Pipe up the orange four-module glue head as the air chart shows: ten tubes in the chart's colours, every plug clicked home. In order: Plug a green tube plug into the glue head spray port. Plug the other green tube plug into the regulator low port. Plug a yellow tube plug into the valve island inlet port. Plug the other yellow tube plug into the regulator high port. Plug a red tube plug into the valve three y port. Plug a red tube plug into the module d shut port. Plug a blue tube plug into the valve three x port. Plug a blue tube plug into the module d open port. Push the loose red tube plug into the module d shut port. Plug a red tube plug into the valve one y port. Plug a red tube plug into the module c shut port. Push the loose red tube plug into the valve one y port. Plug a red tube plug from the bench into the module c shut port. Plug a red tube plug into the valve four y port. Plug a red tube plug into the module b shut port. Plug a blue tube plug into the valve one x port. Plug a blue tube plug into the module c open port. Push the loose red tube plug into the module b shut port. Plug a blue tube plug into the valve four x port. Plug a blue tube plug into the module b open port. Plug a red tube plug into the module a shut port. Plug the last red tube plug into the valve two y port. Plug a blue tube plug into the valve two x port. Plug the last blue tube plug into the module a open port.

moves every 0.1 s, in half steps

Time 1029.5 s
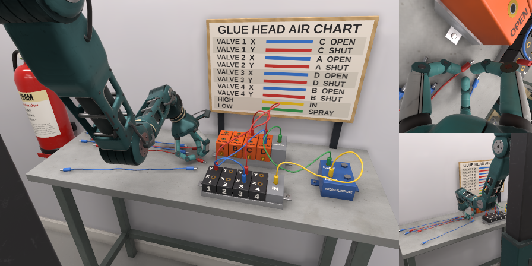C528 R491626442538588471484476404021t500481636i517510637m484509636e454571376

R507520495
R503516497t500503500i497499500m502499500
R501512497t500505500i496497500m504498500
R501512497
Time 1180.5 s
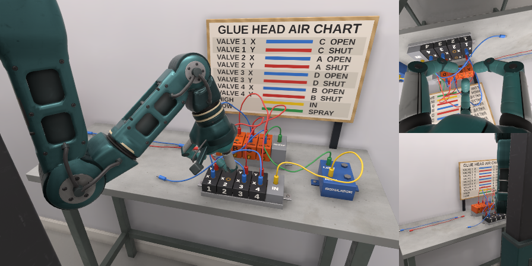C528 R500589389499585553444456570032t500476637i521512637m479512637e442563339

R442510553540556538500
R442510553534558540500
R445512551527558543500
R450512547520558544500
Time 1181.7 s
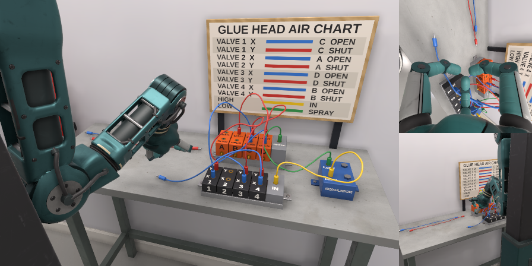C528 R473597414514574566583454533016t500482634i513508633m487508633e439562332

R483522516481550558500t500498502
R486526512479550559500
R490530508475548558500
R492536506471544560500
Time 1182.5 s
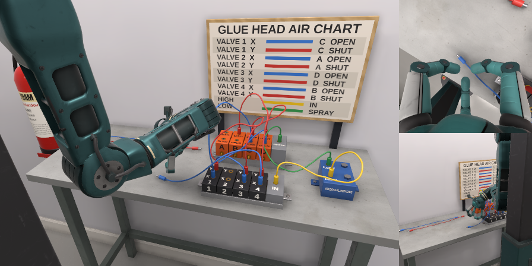C528 R467612417473591531589536472023t500480636i517510636m482510636e452563347

R491556504475520539500
R491548504487510521500
R492530501494504507500
hold
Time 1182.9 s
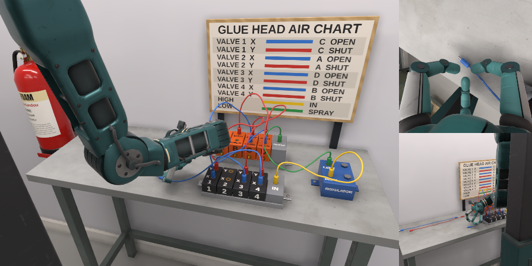C528 R465622417457588523577548458023t500480636i517510636m482510636e458562352

hold
hold
R493516503502508499500t500501500i499499500m502499500
R485530506503514501500t500502499i497498498m503498498
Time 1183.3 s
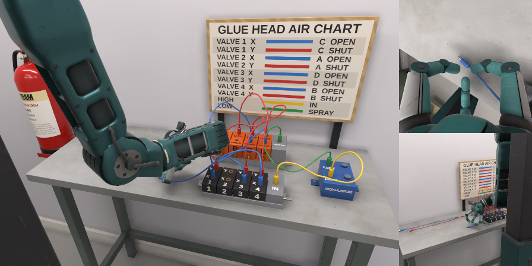C528 R465623418458588524576548457023t500480636i517510636m482510636e457562352

R483532507501512502500t500501500i499499500m501499500
R488524507t500502499i497498498m503498498
R492520506t500500501i501500501m500500501
R495516504t500502501i499499501m501499501
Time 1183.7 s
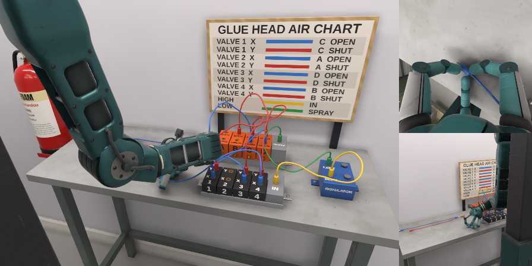C528 R462629419459587526574549453018t500482636i515508635m485509635e456562351

R499512503t500504501i497498501m503498501
R500512500t500505500m503498501
Rt500505500i496498501m503498501
R498514501i496498500m499500500
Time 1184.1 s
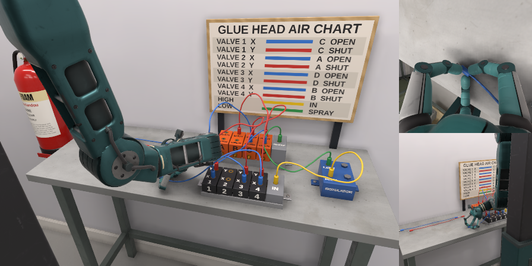C528 R462629419459587527574549453013t500485636i513507637m487508636e456562352

Rt500504500i501500500
hold
hold
Rt500503501
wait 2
Rt500499500i499499499m501500500
Rt500502498i495497496m505497497
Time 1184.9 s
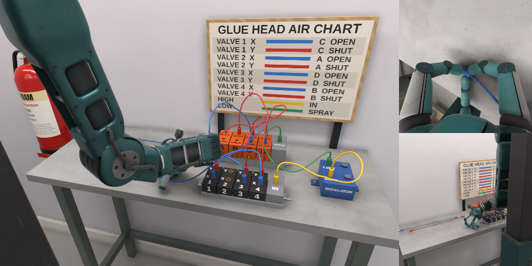C528 R462629419459587527574549453013t500486635i513507636m486508636e457562352

Rt500505497i491495494m508495495
Rt500507497i490494494m509495494
Ri490494494
hold
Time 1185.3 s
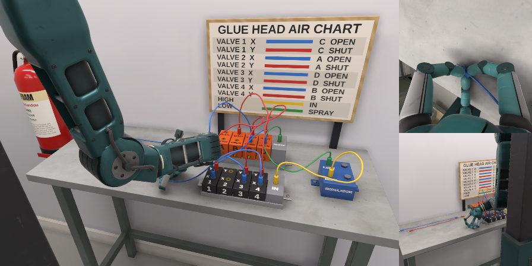C528 R462629419459587526574548453009t500490632i512507636m487508635e456562352

Rt500502500i491495493m509495494
hold
R500510500
R500500500
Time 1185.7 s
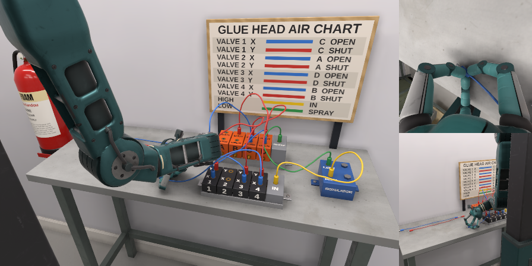C528 R462629419460588526574548453008t500491632i511507636m487508635e456562351

R500486500
R499462498499500498500
R502438495496500491500t500501500
R507414491490500482500
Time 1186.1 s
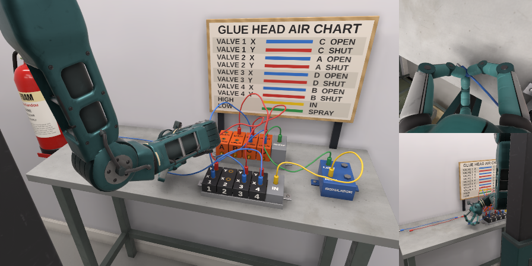C528 R462620419464590524576544452008t500491632i511507636m487507636e454563349

R512396488488502477500
R522390486496504469500
R530392483509504464500
R539396479521506457500
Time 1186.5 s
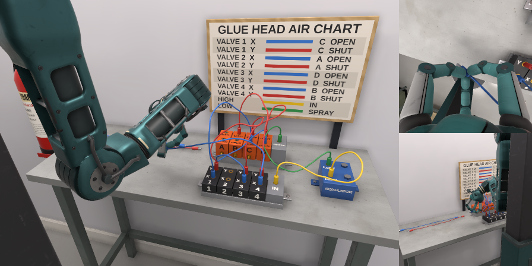C528 R467600416483596524582528449008t500491632i511507636m487507636e449563344

R545398479526510454500
R551402483524514453500
R556404489515516453500
R563410506507518454500
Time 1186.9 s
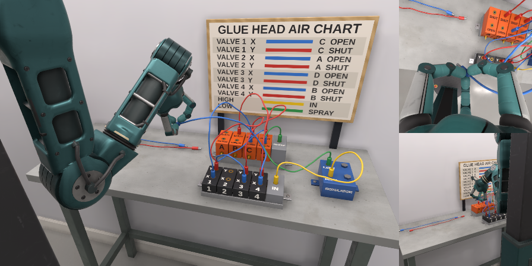C528 R480577413521590539582505443008t500491632i511507636m487507636e445563339

R569418525502520458500
R574432547497522462500
R572450563491522467500
R561486579484522472500
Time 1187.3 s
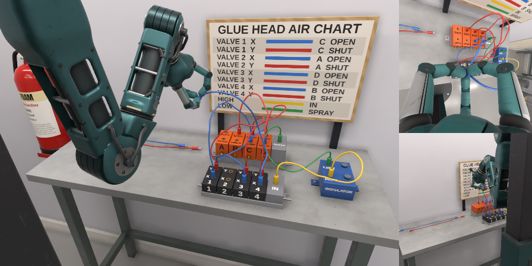C528 R496564423549582530571483432008t500491632i511507636m487507636e454562353

R551524585478520479500
R539564577466518486500
R530588561455518491500
R530598540446514496500
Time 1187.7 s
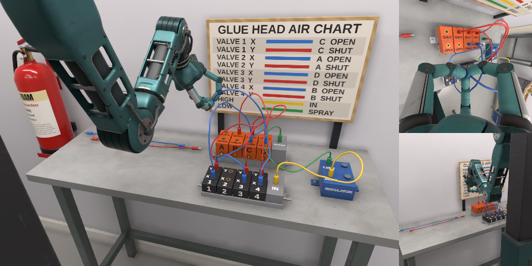C528 R504577437559581500559457431008t500491632i511507636m487507636e459558370

R533596521441510503500
R541588505441506509500m509495493
R549578499449504513500
R566570498464502513500
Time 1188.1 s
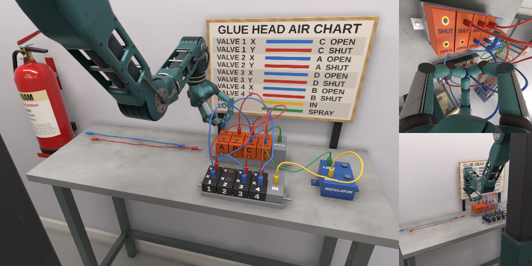C528 R511593437555578468558438448008t500491632i511507636m487507636e466549386

R575560503479500511500
R555540507
R528518510499498503500
R510508513t500502500i490494493m510494493
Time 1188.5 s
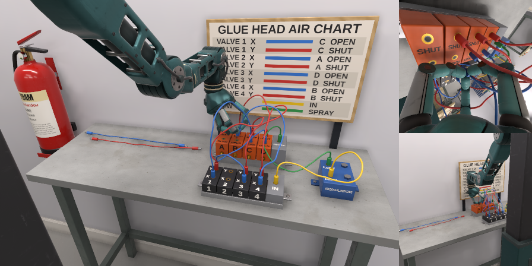C528 R523602439551576460561435454008t500491632i511507636m487507636e474540395

R507504512
hold
R503502503i489494492
hold
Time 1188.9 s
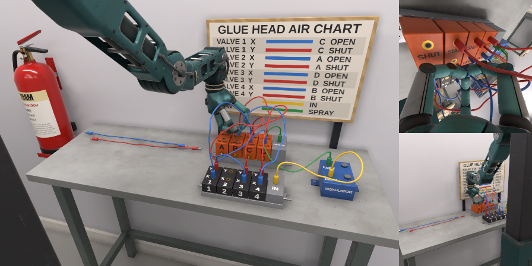C528 R524602440551577461561436454007t500493631i511506636m487507636e475538396

Rt500502501m511494493
hold
hold
R498506501506504504500t500502500i488493491
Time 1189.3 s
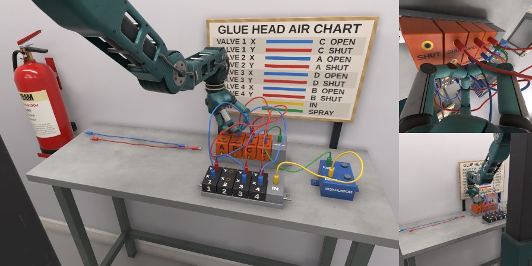C528 R524602440551577461561436454006t500493632i511506637m487507637e475538396

R499514503512506508500m511493492
R501514497509506507500
R501508493
R501506493t500502500m512493491
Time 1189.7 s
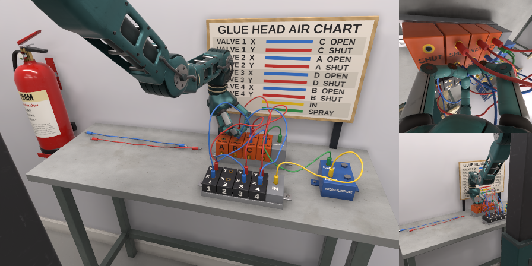C528 R524605440546581464562441448005t500494631i511506637m487507637e476539394

R501506493
R500506494
R500506494
hold
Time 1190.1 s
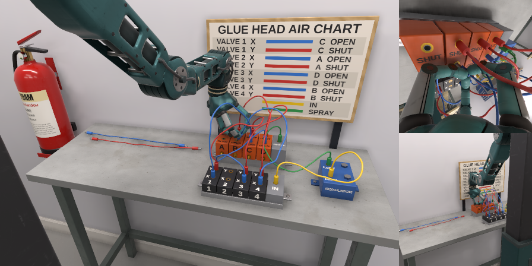C528 R524605439547581464562441448005t500495630i511506637m488507637e476540393

hold
R497502503
R495502509
R491502510501500502500
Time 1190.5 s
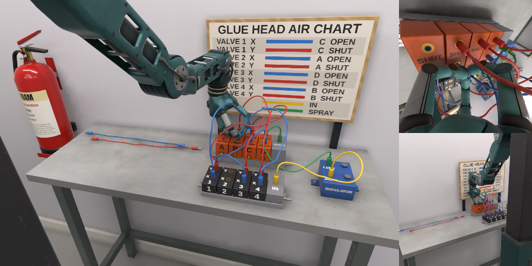C528 R524605439547581464562441448004t500496630i511506637m488507637e476540394

R491502510503500503500
R489504511504500505500
R489506511
R490506508502498506500
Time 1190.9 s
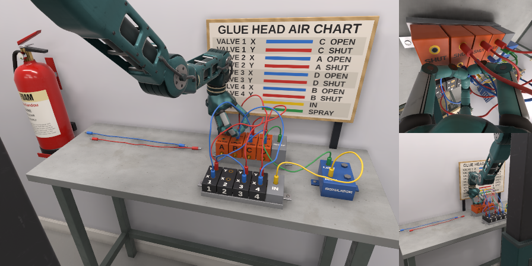C528 R522605441545582465563443447005t500495631i511507638m487507637e476539394

R492508508502498506500
R493506505
hold
hold
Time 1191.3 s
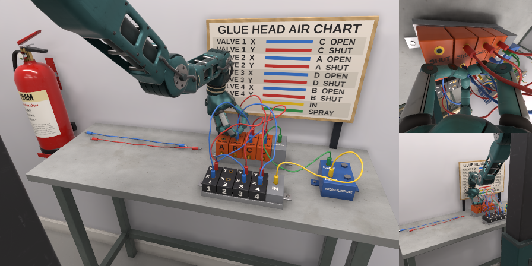C528 R521606442543584466565445447005t500495631i511507638m487507637e476539394

Ri487493490
hold
R499504503503502501500
R500504500510510504500
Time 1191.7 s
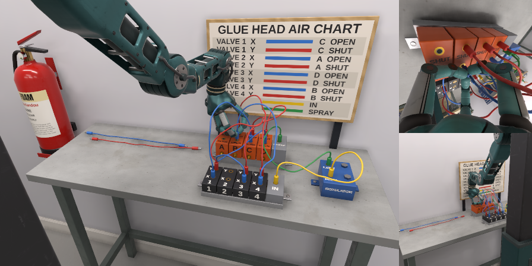C528 R521606442543584467564446446005t500495631i511507638m487507637e476539394

R502506499519516509500
R502506499521514515500
R500506500518506518500
R498506501517500519500
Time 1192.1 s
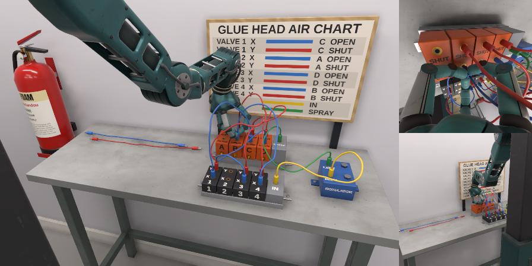C528 R521606442531592476564461434006t500495632i511507638m487507637e478542390

R499506503514500518500
R499506503510500513500t500502500
hold
hold
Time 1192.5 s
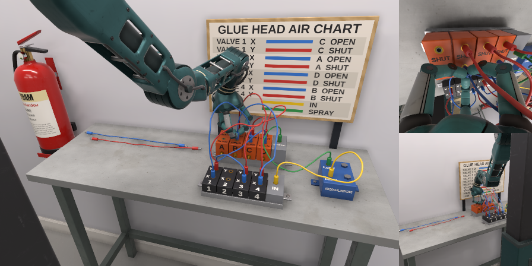C528 R521606442525595482567470432006t500494633i511507638m487507637e480543387

hold
hold
hold
hold
R501500502
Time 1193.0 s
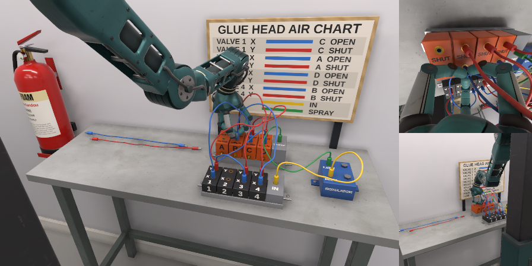C528 R521606442525595482567470432006t500494633i511507638m487507637e480543387

hold
Rt500503498
hold
Rt500503499
Rt500502499i488493491m512493492
Rt500496501i494497494m506496495
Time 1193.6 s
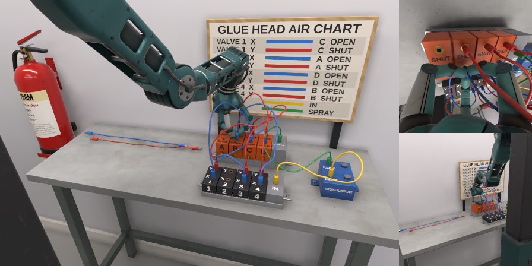C528 R521606442524595481567470432006t500494633i511507638m487507637e480543387

Rt500490503i502501498m499500498
Rt500487504i505503499m496502499
Ri505503499
R500500500i505503500m496502500
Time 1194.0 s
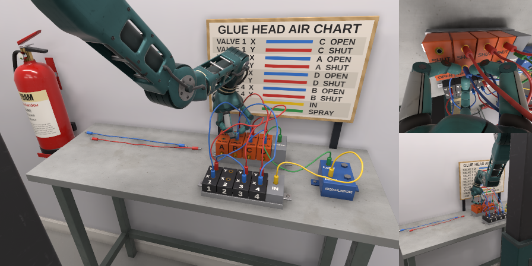C528 R521606442524595482567470432020t500482637i516509636m484509636e480543387

Rt500499500i502501500m499501500
hold
R499500498501496502500
R499500498502488506500
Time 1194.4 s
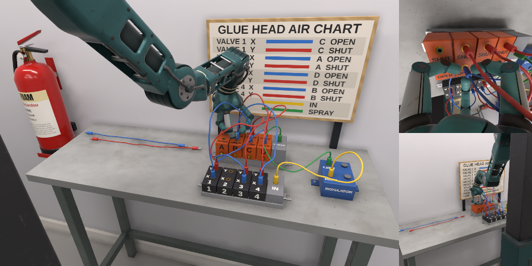C528 R521606442524596483569471434022t500481636i517510636m483510636e480543387

R500500496505480511500
R502498495507478512500
R503496497507478512500
R503494497506478510500
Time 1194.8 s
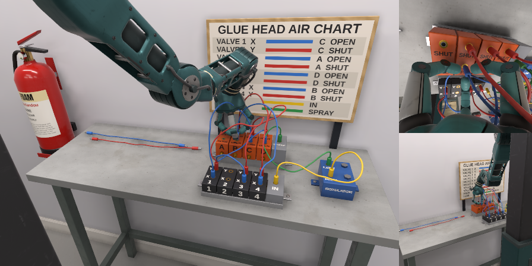C528 R521606442518598490581480444022t500481636i517510636m483510636e483542386

R503494497506476510500
R503494497507476512500
R503496497505482511500
hold
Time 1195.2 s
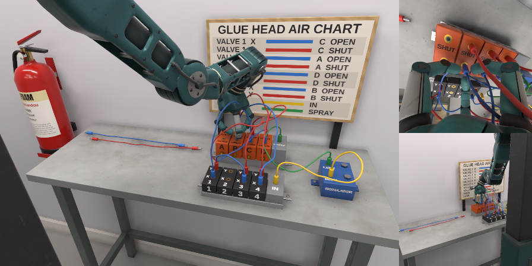C528 R522605441512599497589488456022t500481636i517510636m483510636e486540386

R502500499501498502500
hold
hold
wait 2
R502502499t500503500i498499500m502499500
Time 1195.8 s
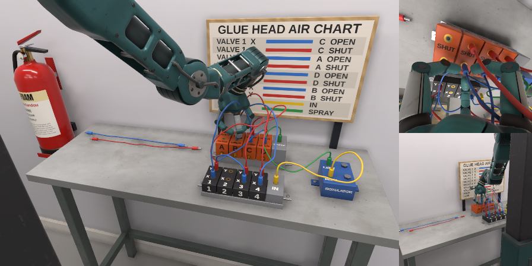C528 R522605441512599497589488456022t500481636i517510636m483510636e487540386

Rt500505500i496498500m504498500
Rt500505500i496498500
Rt500504500i496498500m504498500
Rt500504500i496497500m504498500
